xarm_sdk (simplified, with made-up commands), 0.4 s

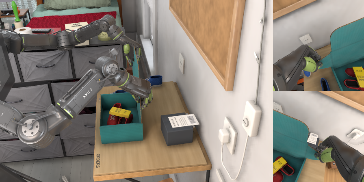R 647 -166 235, 3 31 -95, 100 -6 1, 0, tips 15 39 124, 22 52 126, 4 53 124, -13 52 122, -28 50 110. L 648 167 231, 2 -32 -95, -100 -5 0, 0, tips 15 -38 124, 22 -51 125, 4 -51 125, -12 -50 122, -27 -49 110. Base. Camera 570 -1110 836, 6 86 -51, 100 -9 -4
right.set_servo_cartesian([646.9, -165.9, 235.5, 179.5, -18.1, 86.9])
right.set_gripper_position(0)
right.move_thumb(15.4, 39.4, 124.2)
right.move_index(22.4, 52.0, 126.1)
right.move_middle(3.8, 52.7, 124.3)
right.move_ring(-12.6, 51.8, 122.1)
right.move_little(-28.1, 49.8, 109.7)
left.set_servo_cartesian([647.8, 167.3, 231.4, -179.7, -18.5, -87.0])
left.set_gripper_position(0)
left.move_thumb(15.2, -38.3, 124.0)
left.move_index(21.7, -51.2, 124.6)
left.move_middle(3.6, -51.3, 124.6)
left.move_ring(-12.3, -50.3, 122.1)
left.move_little(-27.2, -49.0, 109.5)
base.move(0.0, 0.0, 0.0)

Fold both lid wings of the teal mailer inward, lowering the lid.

right.set_servo_cartesian([634.0, -162.9, 235.4, 179.5, -18.1, 71.8])
right.set_gripper_position(1)
right.move_thumb(17.1, 59.5, 116.2)
right.move_index(20.2, 38.9, 120.8)
right.move_middle(4.4, 49.4, 122.6)
right.move_ring(-11.8, 46.7, 120.1)
right.move_little(-27.9, 50.3, 109.7)
left.set_servo_cartesian([636.4, 165.1, 231.2, -179.7, -18.4, -71.4])
left.set_gripper_position(4)
left.move_thumb(17.5, -58.5, 115.7)
left.move_index(20.5, -42.1, 120.6)
left.move_middle(4.3, -46.7, 122.6)
left.move_ring(-11.6, -46.4, 120.5)
left.move_little(-27.2, -48.8, 109.5)
